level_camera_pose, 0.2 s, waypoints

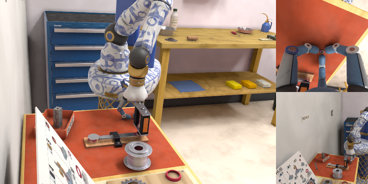R 29 554 1033, 0 100 0, 100 0 10, 19, tips 0 -17 133, 15 9 132, -15 9 133. Base. Camera 555, 3 39 92, 100 -9 0
R507638508500600500600500510019t500500500i500500500m500500500 B500500500

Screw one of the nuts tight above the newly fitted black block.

R507639508500600500600500510019
